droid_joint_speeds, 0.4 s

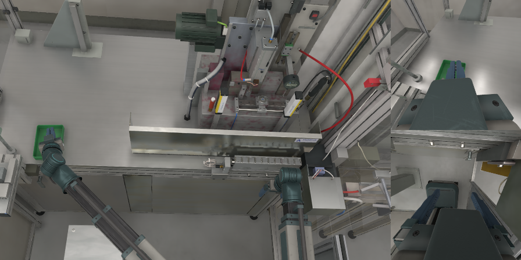R joints 2 4 26 0 -90 0, 482 -183 938, 0 0 -100, -3 -100 0, 80. L joints 47 126 126 36 -41 -44, 684 718 1049, 80 29 -53, 35 -94 0, 3. Torso joints 687. Camera 32 284 2409, 45 -9 -89, 0 -100 10

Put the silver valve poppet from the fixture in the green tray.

[0.00, 0.001, 0.001, 0.00, 0.00, 0.00, 0.00, 0.00, 0.000, 0.000, 0.00, 0.00, 0.00, 1.00, -0.099]
